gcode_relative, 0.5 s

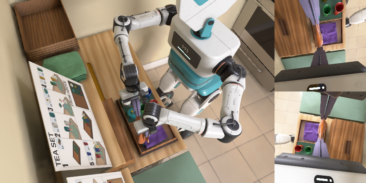R 493 97 217, 5 34 -94, 99 -17 -1, 3. L 514 213 213, 0 -1 -100, -98 18 0, 3. Base. Camera 765 457 1230, -29 -40 -87, -83 55 3

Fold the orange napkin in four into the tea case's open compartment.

T1 G91 G1 X6.4 Y0.8 Z-7.3 A-0.4 B-0.4 C0.1 S3.0
T2 G91 G1 X5.2 Y0.8 Z-7.1 A0.0 B0.2 C0.5 S5.4
